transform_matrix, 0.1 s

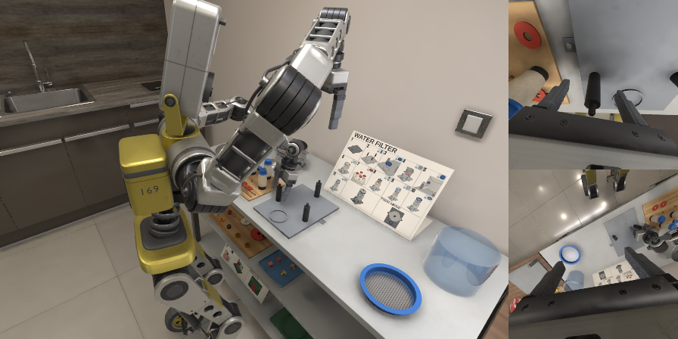R 363 -176 515, 0 0 -100, 0 100 0, 110. L 438 110 58, -26 0 -96, -2 -100 0, 84. Base. Camera -68 -728 767, 36 77 -53, 92 -40 3
right matrix: -1.000 0.002 0.001 0.363 0.002 1.000 0.002 -0.176 -0.001 0.002 -1.000 0.515; gripper: 0.110
left matrix: 0.965 -0.020 -0.263 0.438 -0.019 -1.000 0.003 0.110 -0.263 0.002 -0.965 0.058; gripper: 0.084
base: 0.000 0.000 0.000

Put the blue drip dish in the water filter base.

right matrix: -1.000 0.002 0.001 0.363 0.002 1.000 0.001 -0.176 -0.001 0.001 -1.000 0.515
left matrix: 0.965 -0.020 -0.262 0.438 -0.020 -1.000 0.003 0.110 -0.262 0.002 -0.965 0.062
